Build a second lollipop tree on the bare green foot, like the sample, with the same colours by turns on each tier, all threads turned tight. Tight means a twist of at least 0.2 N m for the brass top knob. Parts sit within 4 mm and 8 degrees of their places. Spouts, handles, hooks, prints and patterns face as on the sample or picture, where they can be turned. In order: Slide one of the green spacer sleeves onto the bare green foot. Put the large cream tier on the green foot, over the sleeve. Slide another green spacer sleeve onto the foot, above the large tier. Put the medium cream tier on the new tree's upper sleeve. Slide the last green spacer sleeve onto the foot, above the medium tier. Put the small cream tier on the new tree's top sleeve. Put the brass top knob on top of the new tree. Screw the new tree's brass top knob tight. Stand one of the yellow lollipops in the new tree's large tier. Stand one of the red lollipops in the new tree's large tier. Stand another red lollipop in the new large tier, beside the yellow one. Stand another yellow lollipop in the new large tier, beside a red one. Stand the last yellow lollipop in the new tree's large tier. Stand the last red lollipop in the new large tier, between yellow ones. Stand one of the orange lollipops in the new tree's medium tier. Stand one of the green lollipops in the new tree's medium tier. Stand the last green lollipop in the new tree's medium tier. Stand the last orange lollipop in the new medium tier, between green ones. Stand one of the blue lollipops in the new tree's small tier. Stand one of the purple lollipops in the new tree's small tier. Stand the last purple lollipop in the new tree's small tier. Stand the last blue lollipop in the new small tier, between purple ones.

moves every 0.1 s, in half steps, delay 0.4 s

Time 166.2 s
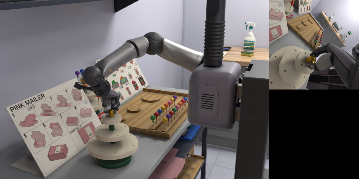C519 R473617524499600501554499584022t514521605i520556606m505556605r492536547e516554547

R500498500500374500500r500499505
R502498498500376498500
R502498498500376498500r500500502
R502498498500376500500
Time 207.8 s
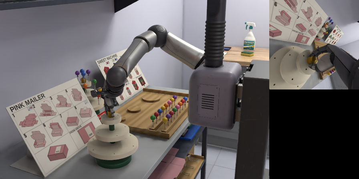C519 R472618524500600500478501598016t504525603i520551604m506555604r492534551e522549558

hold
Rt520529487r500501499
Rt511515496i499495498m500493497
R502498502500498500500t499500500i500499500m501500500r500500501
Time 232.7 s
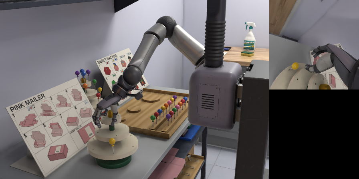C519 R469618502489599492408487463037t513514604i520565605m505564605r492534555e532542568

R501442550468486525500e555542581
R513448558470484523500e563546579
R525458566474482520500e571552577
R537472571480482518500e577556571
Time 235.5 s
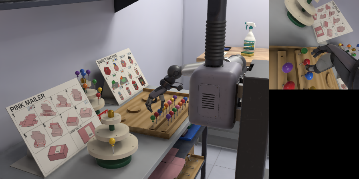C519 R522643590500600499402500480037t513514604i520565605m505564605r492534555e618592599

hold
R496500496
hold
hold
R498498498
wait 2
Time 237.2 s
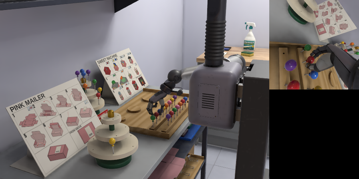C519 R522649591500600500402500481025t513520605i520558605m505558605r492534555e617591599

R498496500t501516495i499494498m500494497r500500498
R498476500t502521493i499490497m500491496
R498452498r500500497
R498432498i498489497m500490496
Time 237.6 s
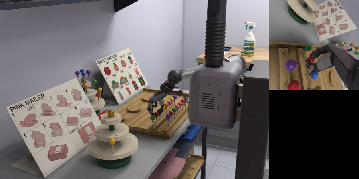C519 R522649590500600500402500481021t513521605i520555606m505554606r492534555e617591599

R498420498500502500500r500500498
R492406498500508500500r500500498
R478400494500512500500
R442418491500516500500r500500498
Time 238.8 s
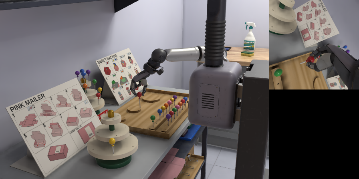C519 R502622589500600500400500497018t513523604i520554606m505553605r492535548e597581608

R416480406500524502500
R434480391500524502500
R450480383500522502500e397466450
R464482377500520500500e403472444
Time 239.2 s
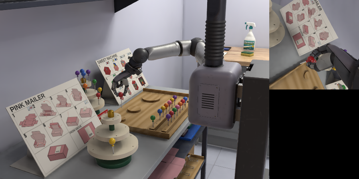C519 R478618580501600500401501510018t513523604i520554606m505553605r492536547e573572609

R470482375500518500500e407474436
R472482374500518502500
R472480374500518502500
R474480372500518500500e418474405
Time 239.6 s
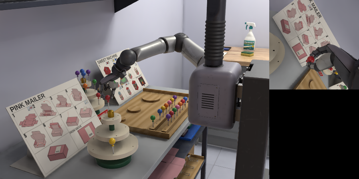C519 R466615561500600500403500524018t513523604i520554606m505553605r492536547e552565602

R474482372500518500500e422482397
R474488374500520500500e428490391
R474498382500520502500e438496391
R480528406500516502500e450512411
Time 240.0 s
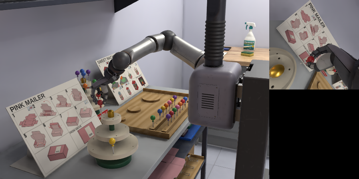C519 R460612539500600500406500535018t513523604i520554606m505553605r492536547e535559589

R487558434e463526439
R493568466e473532468
R498558488
R500536498
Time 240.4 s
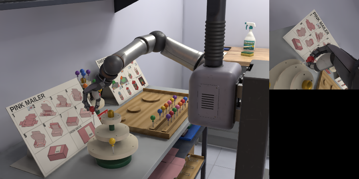C519 R455611517500600500411500546018t513523604i520554606m505553605r492536547e522557570

hold
hold
hold
hold
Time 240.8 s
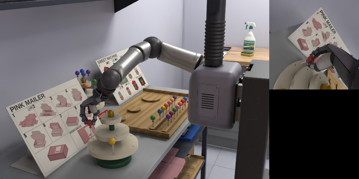C519 R454622511500600500413500549018t513523604i520554606m505553605r492536547e516561561

hold
hold
R504498500
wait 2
R502498500
R502498500500500498500
hold
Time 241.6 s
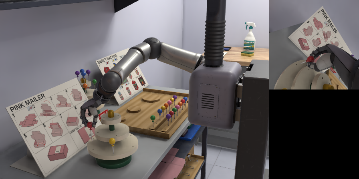C519 R454623511499600500412499548018t513523604i520554606m505553605r492536547e516562561

Rt503519494i498488496
R500508498
R498522498498500500500
R498534500
R500538500
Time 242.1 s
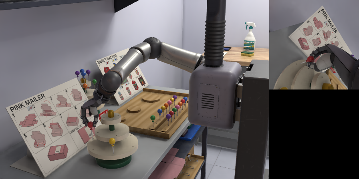C519 R454623511500600500412500548018t513523604i520554606m505553605r492536547e516562562

R500534498
R500524498
R500514498
hold
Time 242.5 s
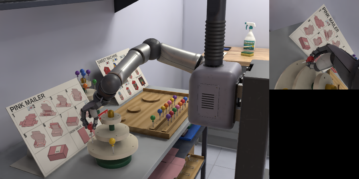C519 R454626511500600499413501548018t514523604i520554606m505553605r492536547e516564562

Rt500520494
hold
hold
R502500500
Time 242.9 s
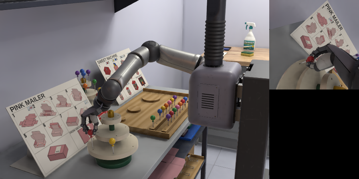C519 R454631511500600499412501548018t514523604i520554606m505553605r492536547e515566561

R502504500
R502508500
R502510500
Re498510502
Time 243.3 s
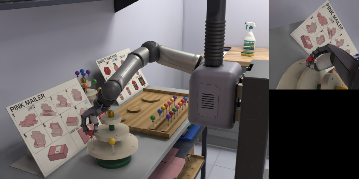C519 R454631511500600499412501548018t513523605i520554606m505553605r492536547e515566561

hold
hold
hold
hold
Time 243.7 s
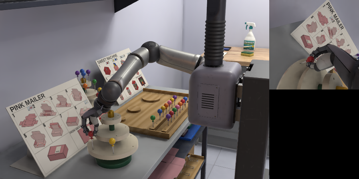C519 R454633511500600499412501548018t513523605i520554605m505553605r492536547e515566561

R500508498
R502514498
R502516498
R502510500
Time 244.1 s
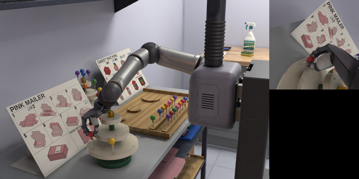C519 R454633511500600499412501548018t513523605i520554605m505553605r492536547e515567561

hold
hold
hold
Rt501515495i499492497m499493497
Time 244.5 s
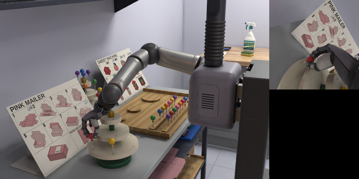C519 R454635511500600499412501548018t513523605i520554605m505553605r492536547e514568561

R500498498t500505499i500497499m500498499
Rt500499500i500501500m500501500
R500492498t500498500i500502500m501502500
R502474498500498500500t500497500i499503500m500503500
R502450500500494500500t500496500i500504500m500504500
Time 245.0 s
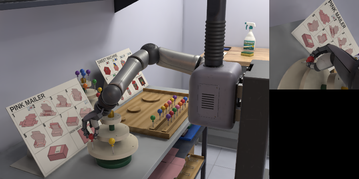C519 R454635511500600499412501548018t513523605i520554605m505553605r492536547e514568561

R502420500500478500500t500492500i500509500m500510500r500499504e520466526
R502400504500460500500t500495500m500508500r500498505e531462543
R510398518500446500500i500505500r500498505e541464563
R519410540500440502500r500499504e554472583
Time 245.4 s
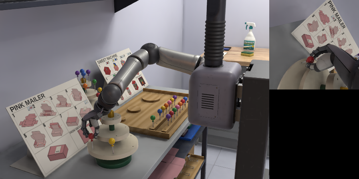C519 R454634511500600499412501548023t513520605i520556605m505555605r492536547e514567561

R531434565500438502500r500500503e568488603
R540456587500436500500e580506613
R548470603500436500500e590522614
R552476609500436500500r500500501e598532606
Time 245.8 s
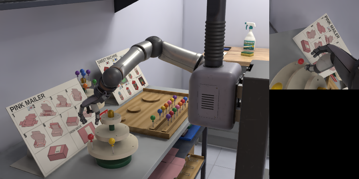C519 R455618512501600499404501529037t513514605i520565605m505564605r492534552e519561568

R556480609500438500500e602540594
R562488607500438500500e601544578
R568496601500440500500e597548564
R574506593502440500500e593550552
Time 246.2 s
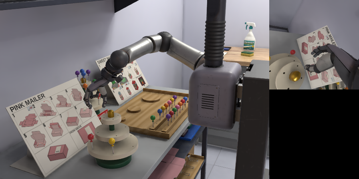C519 R461609526500600499401500490038t513514605i520565605m505564605r492534555e533561587

R573512579502440500500
R573520565502438500500
R577528559502436500500
R583536556502436500500
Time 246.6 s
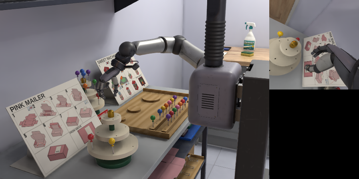C519 R472606546500600499412500453038t513514605i520565605m505564605r492534555e551568603

R591542556500436500500
R597544556500436500500
R599546556500436500500
R599548558502436500500
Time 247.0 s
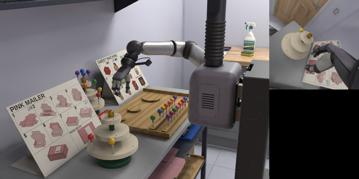C519 R486610560500600499435500424038t513514605i520565605m505564605r492534555e565576609

R599548558502436500500
R599548558502436500500
R599548556502436498500
R599548558502436498500
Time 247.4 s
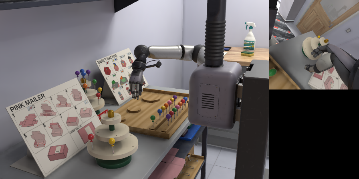C519 R503618571500600499470499405038t513514605i520565605m505564605r492534555e578581611

R597548556502436498500
R591546554502438500500
R573546543502450500500
R551546529502466498500
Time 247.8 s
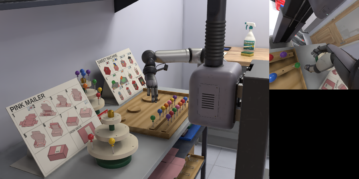C519 R521626581499600499509499400038t513514605i520565605m505564605r492534555e589584610

R528546515502482498500
R512544508
R504532502
hold
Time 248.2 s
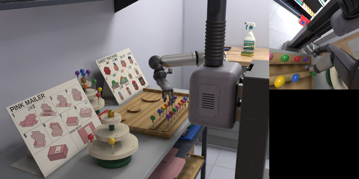C519 R537635591499600499545500411038t513514605i520565605m505564605r492534555e597585608

hold
hold
R498498498
hold
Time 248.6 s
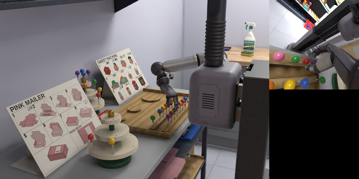C519 R541643593500600500552500414038t513514605i520565605m505564605r492534555e598586608

R496498498
hold
R496498498
hold
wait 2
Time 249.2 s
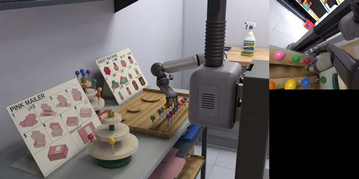C519 R541643593500600500552500414038t513514605i520565605m505564605r492534555e598586608

R500522494t500506500i500495500m500495500
R500540492
R500538494t500506500i500495500m500495500
Rt500505500i500495500m500495500
Rt500505500i500495500m500495500
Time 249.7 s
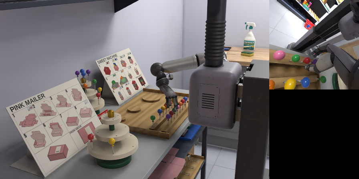C519 R540643593500600500552500414038t513514605i520565605m505564605r492534555e597586608

Rt500505500i500494500m500495500
Rt500503500i500496500m500495500
Rt500502499i500498499m500499499
Rt501510497i499496498m500497498r500500499
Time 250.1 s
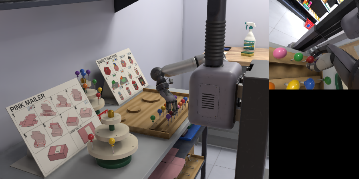C519 R540649593500600500552500414025t513520605i520559605m505558605r492534555e596587609

R500496498t501518494i499493497m500494497r500500497
R500476498t502522493i499490497m500491497
R500452498t502520493
R500430498i498489497r500500498
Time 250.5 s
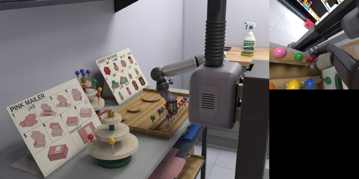C519 R541649593500600500552500414020t513522605i520555606m505554606r492534555e596587609

R498418496500502500500m499491496r500500498
R492404492500508500500r500500498
R478400486500516500500
R447422469500524500500r500500498
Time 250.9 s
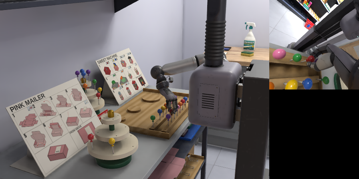C519 R540645593500600500552500414018t513525604i521555605m506554605r492534553e597587608

R417454450500526498500
R397478436500526498500
R391488428500524500500r500501498e406504512
R397492420500524500500e408510506
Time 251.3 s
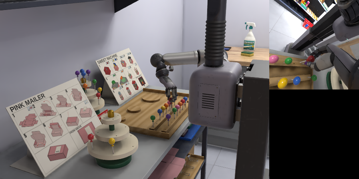C519 R539629592499600500547500412017t513525604i520556605m505554605r492534550e598584608

R408494410498524502500
R422494397498526502500
R436494387500526502500t502519494r499501499
R450492379500526500500
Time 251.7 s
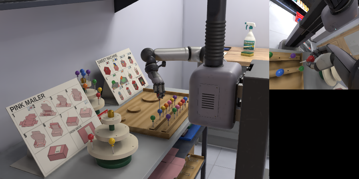C519 R523623582500600501533501406017t513525604i520555605m505554605r492534549e584582610

R460492375500526500500e436496487
R464494373500524502500
R468494371498524502500
R468494371498524502500
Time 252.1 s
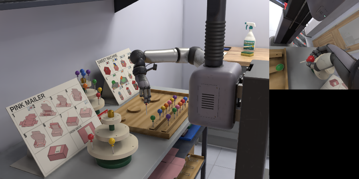C519 R509622567500600500520500402017t513525604i520555605m505554605r492535547e570582610

R468494373500524502500e421482465
R470494381500522502500
R474496392500520502500
R483510422498516502500
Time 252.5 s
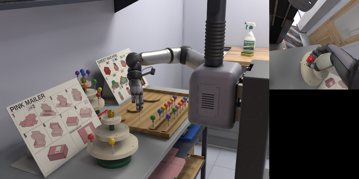C519 R500620542501600501503501400018t513524604i520555605m505554605r491536547e557580607

R489522452
R496520480
R500510494500500500500
hold
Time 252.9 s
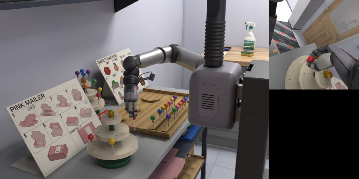C519 R495619521500600501488501401018t513524604i520555605m505554605r491536547e543576600

hold
hold
hold
hold
